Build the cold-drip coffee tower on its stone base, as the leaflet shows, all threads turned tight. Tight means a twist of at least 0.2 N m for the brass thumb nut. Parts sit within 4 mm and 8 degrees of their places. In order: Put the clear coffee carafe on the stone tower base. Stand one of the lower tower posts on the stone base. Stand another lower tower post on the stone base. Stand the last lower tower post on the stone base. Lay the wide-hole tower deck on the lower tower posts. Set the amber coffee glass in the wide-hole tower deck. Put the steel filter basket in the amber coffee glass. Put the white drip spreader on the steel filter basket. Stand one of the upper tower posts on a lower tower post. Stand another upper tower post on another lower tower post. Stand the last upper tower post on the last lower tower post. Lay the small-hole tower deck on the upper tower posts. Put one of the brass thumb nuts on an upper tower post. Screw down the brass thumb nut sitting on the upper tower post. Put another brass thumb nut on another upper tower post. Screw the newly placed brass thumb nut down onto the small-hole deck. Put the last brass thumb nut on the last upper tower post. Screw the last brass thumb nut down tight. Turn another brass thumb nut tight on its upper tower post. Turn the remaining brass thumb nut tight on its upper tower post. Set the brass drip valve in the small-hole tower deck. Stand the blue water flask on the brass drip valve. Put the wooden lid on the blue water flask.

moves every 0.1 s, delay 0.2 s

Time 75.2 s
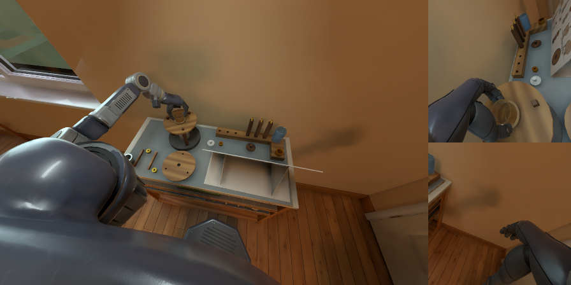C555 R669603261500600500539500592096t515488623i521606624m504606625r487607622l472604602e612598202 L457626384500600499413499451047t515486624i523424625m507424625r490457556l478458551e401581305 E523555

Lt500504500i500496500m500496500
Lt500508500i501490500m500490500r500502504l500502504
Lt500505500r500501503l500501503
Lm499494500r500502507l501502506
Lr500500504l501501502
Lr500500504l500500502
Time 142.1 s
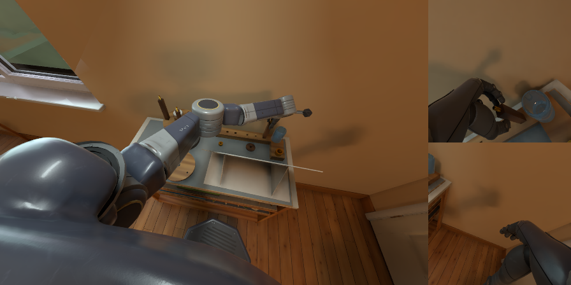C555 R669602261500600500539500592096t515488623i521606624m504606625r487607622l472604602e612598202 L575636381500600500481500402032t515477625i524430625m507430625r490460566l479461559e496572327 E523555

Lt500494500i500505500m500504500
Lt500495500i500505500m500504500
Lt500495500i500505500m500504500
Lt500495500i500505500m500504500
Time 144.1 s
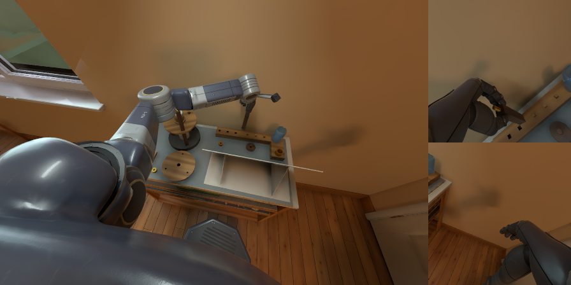C555 R669602261500600500539500592096t515488623i521606624m504606625r487607622l472604602e612598202 L535618387501600500465500406015t515468624i523438625m506437625r490459557l479460552e452569338 E523555

L449484507499507500500e456495491
L449485508500507500500r500498499l500499499e459497488
L450484508500507500500e462497486
L450484507500506500500e464497484
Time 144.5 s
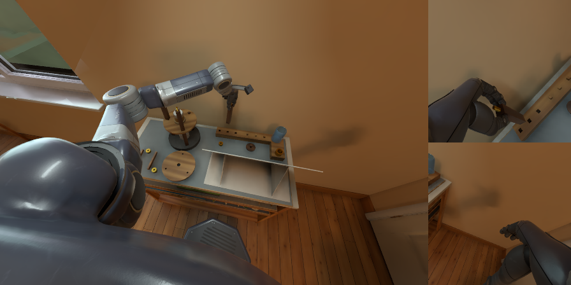C555 R669602261500600500539500592096t515488623i521606624m504606625r487607622l472604602e612598202 L513612390501600500455500411015t515468624i523438625m506437625r490457556l478459551e431567334 E523555

L449485507500506500500e467497483
L449484508499507500500e471497483
L449484507499507500500e474497483
L450484507500507500500e477498483
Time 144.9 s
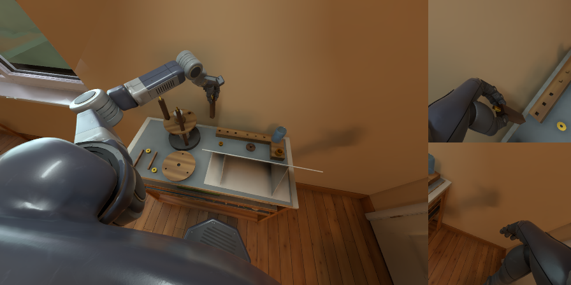C555 R669602261500600500539500592096t515488623i521606624m504606625r487607622l472604602e612598202 L491605394501600499446500416015t515468624i523438625m506437625r490457556l478458551e416566326 E523555

L452485507500506500500e482500485
L455486506500506501500e486498488
L464493505500505501500e490499491
L477502503500503500500
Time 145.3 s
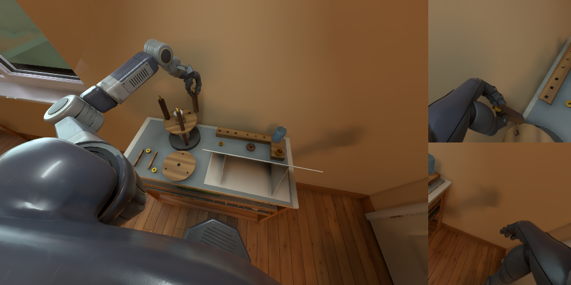C555 R669602261500600500539500592096t515488623i521606624m504606625r487607622l472604602e612598202 L473599396500600499439500421015t515468624i523438625m506437625r490457556l478458551e407565318 E523555

L489506501
hold
hold
hold
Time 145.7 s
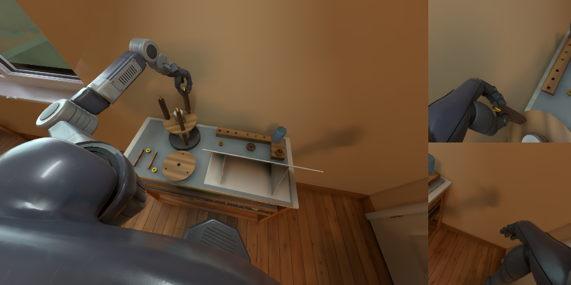C555 R669602261500600500539500592096t515488623i521606624m504606625r487607622l472604602e612598202 L466600397501600499437500422015t515468624i523438625m506437625r490457556l478458551e406567316 E523555

hold
hold
L500500499
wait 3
L501500498500499500500
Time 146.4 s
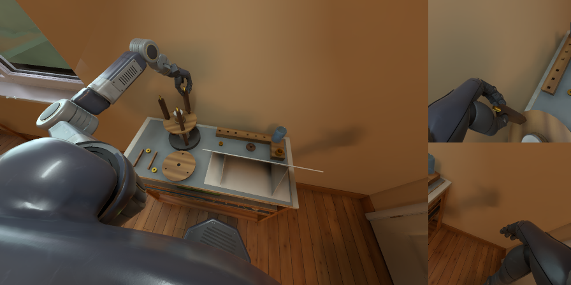C555 R669602261500600500539500592096t515488623i521606624m504606625r487607622l472604602e612598202 L467600397500600499437500422015t515468624i523438625m506437625r490457556l478458551e406567316 E523555

L503500498500496500500
L503501498500496500500
L501501498500498500500
L499502499
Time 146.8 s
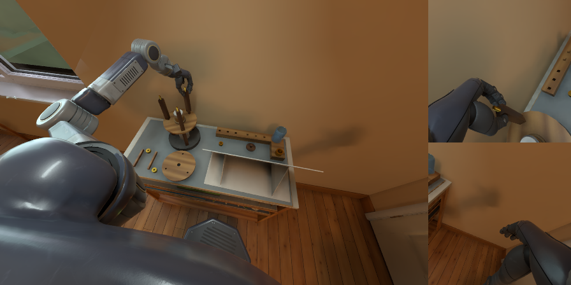C555 R669602261500600500539500592096t515488623i521606624m504606625r487607622l472604602e612598202 L468601397500600499440499420015t515468624i523438625m506437625r490457556l478458551e406567316 E523555

hold
L499501499
L500502499
L499502499
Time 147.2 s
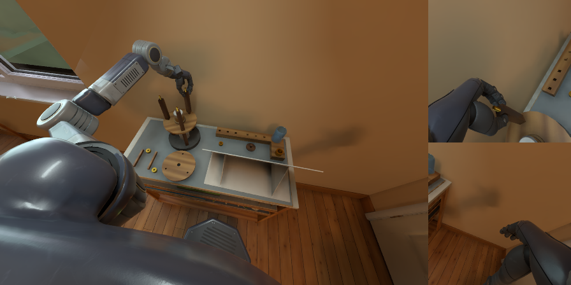C555 R669602261500600500539500592096t515488623i521606624m504606625r487607622l472604602e612598202 L468602397500600499440499420015t515468624i523438625m506437625r490457556l478458551e406567316 E523555

L499503499500500499500
L498504499
L497504499500500499500
L498503499500500499500
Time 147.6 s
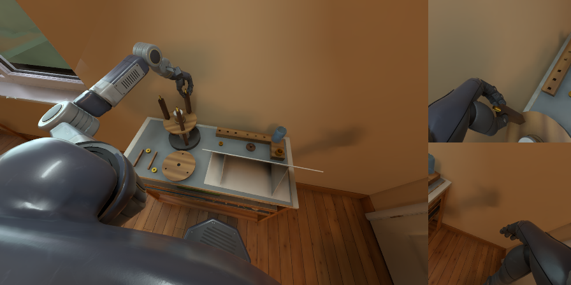C555 R669602261500600500539500592096t515488623i521606624m504606625r487607622l472604602e612598202 L468603397501600499440500420015t515468624i523438625m506437625r490457556l478458551e405568316 E523555

L499503499
L499503499
hold
hold
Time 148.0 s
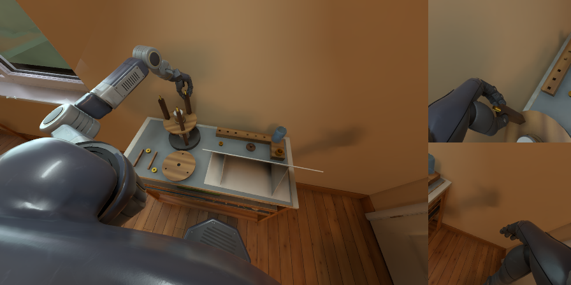C555 R669602261500600500539500592096t515488623i521606624m504606625r487607622l472604602e612598202 L467605397502600499441500420015t515468624i523438625m506437625r490457556l478458551e405570315 E523555

Lt502489497i500506498m499506498
Lt501496499i500502499m500502499
Lt500501500i500499500m500499500
Lt500502500i499498500m500498500
Lt500503500i499497500m500497500
Lt500504500i500496500m500496500
Lt500506500i500494500m500494500r500502504l500502504
Li501495500m500496500l500501503
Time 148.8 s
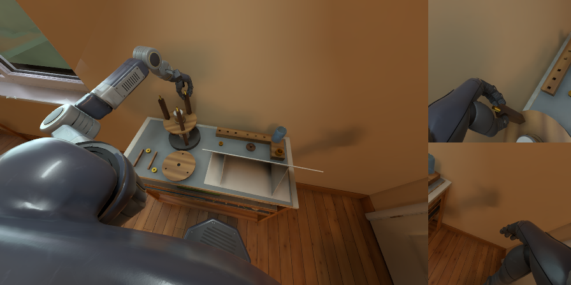C555 R669602261500600500539500592096t515488623i521606624m504606625r487607622l472604602e612598202 L467605397502600499440500420022t515471624i523435625m506434625r490457556l478458551e405570315 E523555

Lr500502507l501502506
Lr500500504l501501503
Lr500500502l500500502
Lr500500502l500500502
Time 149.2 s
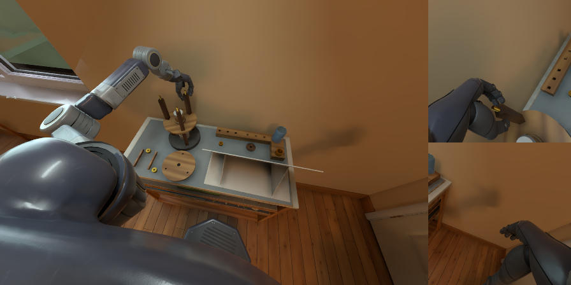C555 R669602261500600500539500592096t515488623i521606624m504606625r487607622l472604602e612598202 L467605397502600499440500420031t515476624i524430625m506430625r490459561l478460555e405570315 E523555

L499497499r500500502
L499488499
L500477499r500500502l501500502e500485504
L500470499
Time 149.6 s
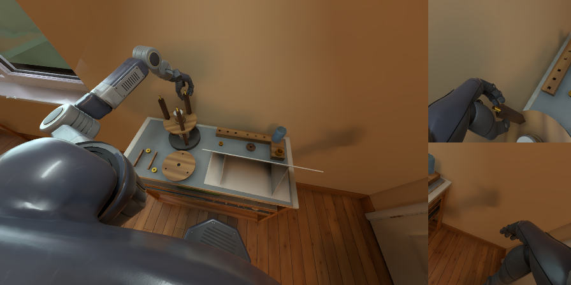C555 R669602261500600500539500592096t515488623i521606624m504606625r487607622l472604602e612598202 L467603397502600499441500420032t515476624i524430625m506430625r490459564l478461558e405569315 E523555

L499468499
L499474499r500501501
L499483499
L500492499
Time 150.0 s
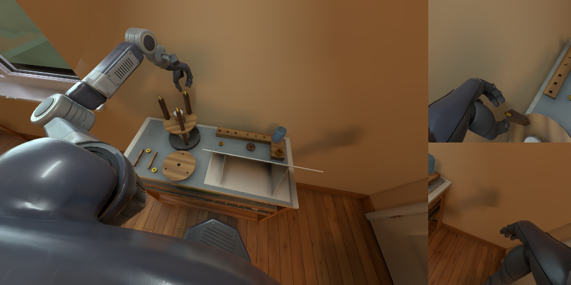C555 R669602261500600500539500592096t515488623i521606624m504606625r487607622l472604602e612598202 L467590397502600499440500420032t515476624i524430625m506430625r490459566l479461559e405562317 E523555

L499497499
L499499499
hold
B500500501
B500504509
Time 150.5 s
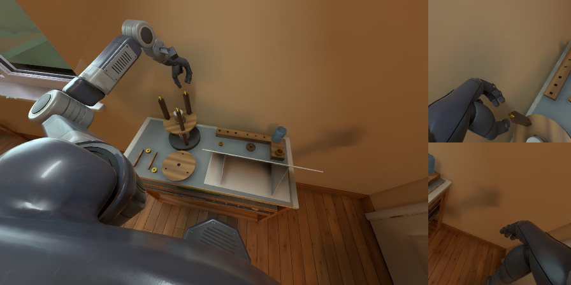C555 R669602261500600500539500592096t515488623i521606624m504606625r487607622l472604602e612598202 L467588397502600499440500420032t515476624i524430625m506430625r490460566l479461559e406561318 E523555

B500512523
B500520538
B499527551
B498532561
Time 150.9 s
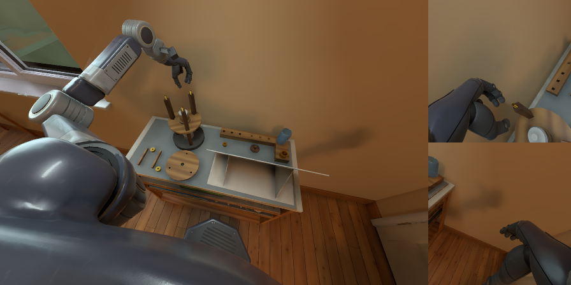C555 R668603262499600500539500592096t515488623i521606624m504606625r487607622l472604602e610598203 L466588397501600499440500420032t515476624i524430625m506430625r490460566l479461559e404561319 E523555

B498534566
B498534567
B499533565
B499530559
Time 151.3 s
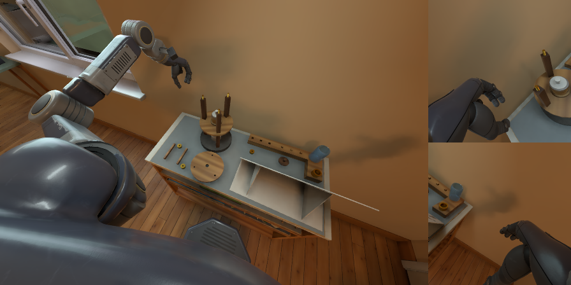C555 R669602261500600500539500592096t515488623i521606624m504606625r487607622l472604602e613598201 L467589397502600499441500420032t515476624i524430625m506430625r490460566l479461559e406561317 E523555

B499524548
B499517535
B500510520
hold
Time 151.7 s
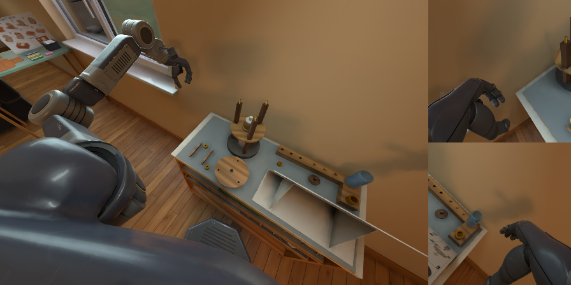C555 R669602261500600499539500592096t515488623i521606624m504606625r487607622l472604602e614598201 L467589397503600499440500420032t515476624i524430625m506430625r490460566l479461559e407561317 E523555

hold
hold
hold
hold
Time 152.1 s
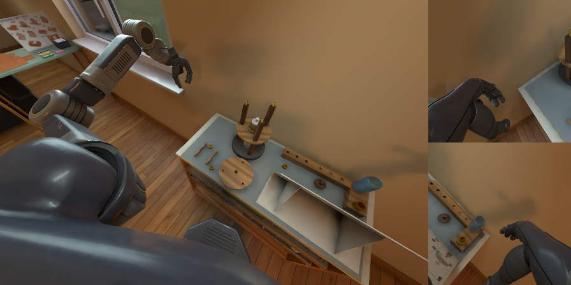C555 R669603261500600500539500592096t515488623i521606624m504606625r487607622l472604602e612598202 L467588397502600499440500420032t515476624i524430625m506430625r490460566l479461559e405561318 E523555

hold
hold
hold
hold
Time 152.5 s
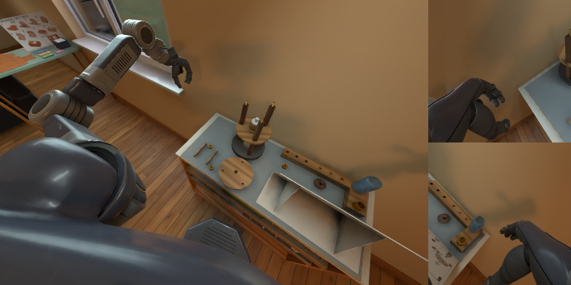C555 R669602261500600500539500592096t515488623i521606624m504606625r487607622l472604602e613598202 L467588397502600499441500420032t515476624i524430625m506430625r490460566l479461559e406561318 E523555

L505505489500502500500t500508500i500492500m500492500
L509512478500505500500t500517500i500484500m500484500
L513519468500507500500t500524500i500477500m500477500
L518525461500508500500t500522500i500480500m500479500e491518486
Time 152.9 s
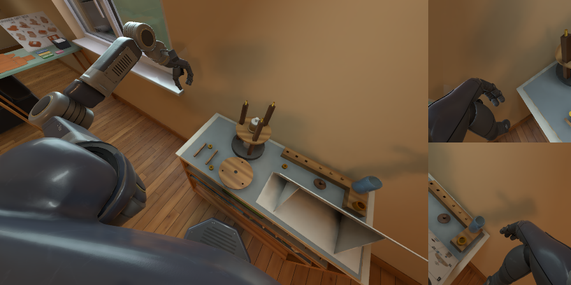C555 R669602261500600500539500592096t515488623i521606624m504606625r487607622l472604602e612598202 L469591392502600499438500422046t515483624i524422625m506422625r490460566l479461559e404563316 E523555

L520528458500509500500i500487500e492520485
L520529458500509500500e494520486
L520529458500509500500e495519486
L520529459500509500500e498519488
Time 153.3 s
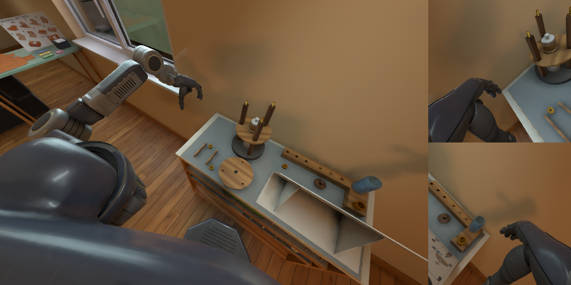C555 R669602261500600500539500592096t515488623i521606624m504606625r487607622l472604602e612598202 L478603375501600499428500431088t514505624i524402625m506402625r490460566l479461559e401572309 E523555

L522529460500510500500e500519490
L524529461500510500500e504518494
L527529464500510500500e507518498
L530530467500509500500e512518503
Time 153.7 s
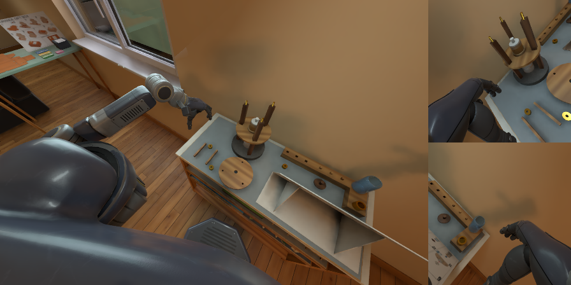C555 R669602261500600500539500592096t515488623i521606624m504606625r487607622l472604602e612598202 L490618356501600499417500444089t515505624i524402626m506402625r490460566l479461559e400580304 E523555

L534530471500509500500e515517508
L536530474500510500500
L538529477500510500500
L540529480500509500500
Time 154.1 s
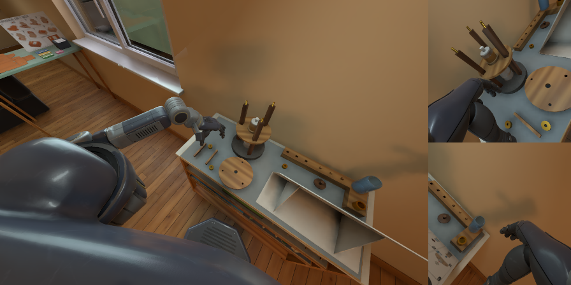C555 R669602262500600500539500592096t515488623i521606624m504606625r487607622l472604602e612598202 L504630345500600499411500455089t515505624i524402626m506402625r490460566l479461559e407588307 E523555

L541529482501509500500
L541528483501509500500e533514516
L542528483500509499500e535512515
L541528483500509499500e536513512
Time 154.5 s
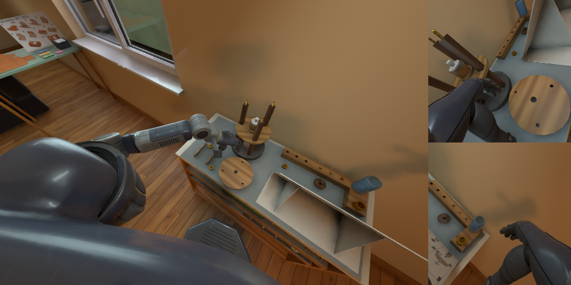C555 R669602261500600500539500592096t515488623i521606624m504606625r487607622l472604602e612598202 L522643337499600500405499468089t515505624i524402626m506402625r490460566l479461559e421595315 E523555

L538527484501508500500e536512510
L534524486501507500500e533510508
L523521490500505499500e523508503
L510517495
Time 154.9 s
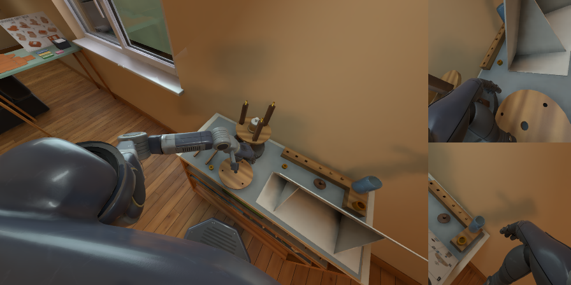C555 R669602261500600500539500592096t515488623i521606624m504606625r487607622l472604602e612598202 L540655330499600500402499480089t515505624i524402626m506402625r490460566l479461559e436600320 E523555

L502509498501501499500
hold
L498500500500500500500
hold
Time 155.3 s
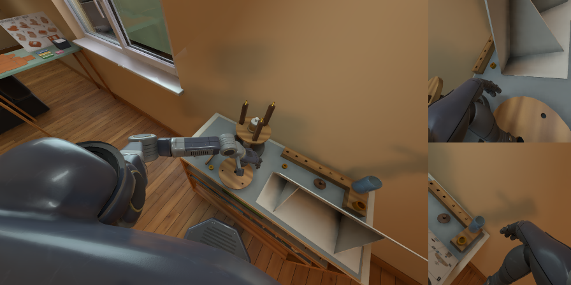C555 R669602261500600500539500592096t515488623i521606624m504606625r487607622l472604602e612598202 L543660329500600500401500483089t515505624i524402626m506402625r490460566l479461559e439602319 E523555

L499499500
hold
hold
hold
L498499500
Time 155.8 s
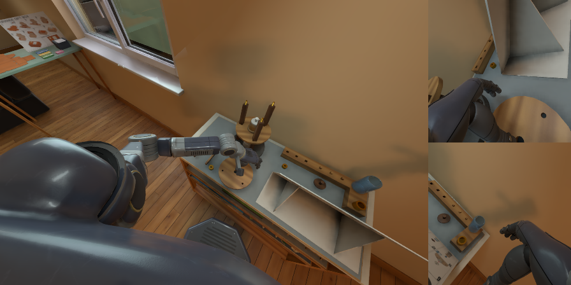C555 R669602261500600500539500592096t515488623i521606624m504606625r487607622l472604602e612598202 L543660329500600500401500483089t515505624i524402626m506402625r490460566l479461559e439602319 E523555

hold
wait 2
L499501500
L499503500
L499505499
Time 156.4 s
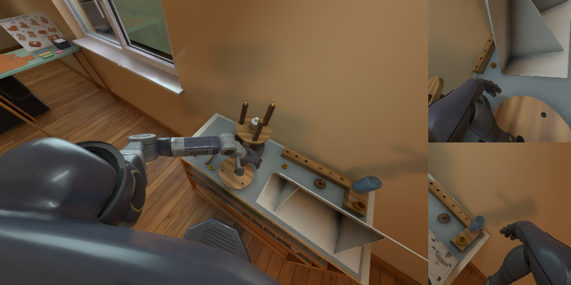C555 R669602261500600500539500592096t515488623i521606624m504606625r487607622l472604602e612598202 L543660329500600500401500483089t515505624i524402626m506402625r490460566l479461559e439602319 E523555

L499505499
L499505500
L499505500
L499505499
